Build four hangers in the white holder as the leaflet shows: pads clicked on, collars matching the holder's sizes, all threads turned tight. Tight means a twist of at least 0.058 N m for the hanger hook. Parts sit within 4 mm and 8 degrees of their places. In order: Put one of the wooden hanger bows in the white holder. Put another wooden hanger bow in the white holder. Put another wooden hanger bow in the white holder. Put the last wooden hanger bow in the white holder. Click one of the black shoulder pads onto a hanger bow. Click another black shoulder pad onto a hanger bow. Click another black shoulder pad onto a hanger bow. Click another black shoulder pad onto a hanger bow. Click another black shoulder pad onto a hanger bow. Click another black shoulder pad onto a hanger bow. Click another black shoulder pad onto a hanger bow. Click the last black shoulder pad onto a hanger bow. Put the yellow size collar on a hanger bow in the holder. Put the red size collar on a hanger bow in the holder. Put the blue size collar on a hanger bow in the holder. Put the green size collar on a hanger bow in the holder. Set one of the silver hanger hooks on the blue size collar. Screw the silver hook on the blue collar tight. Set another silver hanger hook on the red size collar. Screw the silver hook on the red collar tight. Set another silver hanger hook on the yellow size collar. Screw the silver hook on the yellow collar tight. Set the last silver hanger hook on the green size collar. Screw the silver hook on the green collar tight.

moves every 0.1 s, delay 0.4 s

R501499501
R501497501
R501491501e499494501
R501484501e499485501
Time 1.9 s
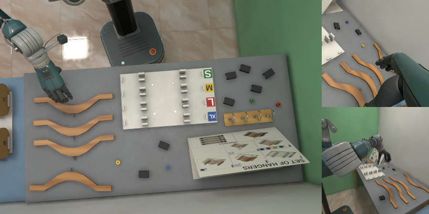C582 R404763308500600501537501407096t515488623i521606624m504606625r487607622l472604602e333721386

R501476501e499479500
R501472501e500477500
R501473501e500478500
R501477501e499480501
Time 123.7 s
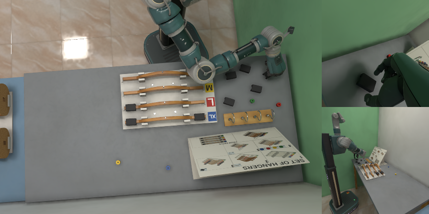C582 R626824343500600500558500418029t515516624i515577625m507544574r491540566l479539560e535776327

R500511501
R500507500
R500503500
hold
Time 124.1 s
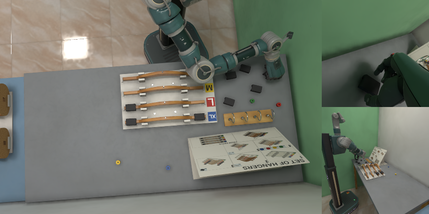C582 R627830340500600500558500418029t515516624i515577625m507544574r491540566l479539560e535778328

hold
hold
hold
hold
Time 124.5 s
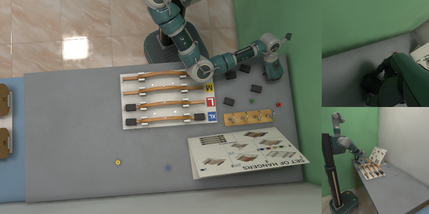C582 R627833340500600500558500418029t515516624i515577625m507544574r491540566l479539560e535779329

R499499501
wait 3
Rt500505500i500495500
Rt500511500i500489500
Rt500512500i500488500
Rt500511500i501490500
Rt500503499i501495499
Rt501510497i502488496m500500497r500501498l500501498
Rt502517494i503481493r500500497l501500497
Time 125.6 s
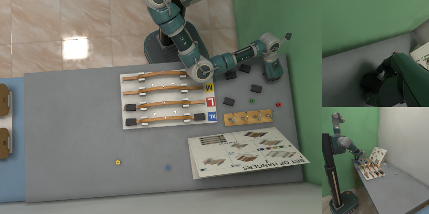C582 R627833340500600500558500418023t515520624i515573625m507544574r491540566l479539560e534779329

Rt502519494m500500497l501500497
Rt502521494i502482494m500500497r500500497l501501497
Ri502482495m500500497r500500497l501500497
Rm500500497l500500498
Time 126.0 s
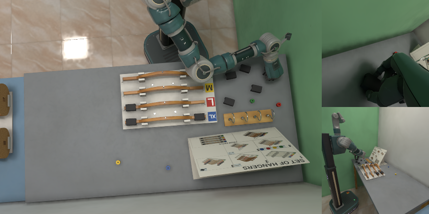C582 R627833340500600500558500418016t515524624i515567625m507544574r490540565l479539559e534779329

Rm500500497r499500497l500500498
hold
R500497501t502519495i503481494m500500497r500501497l500501498
R499492501
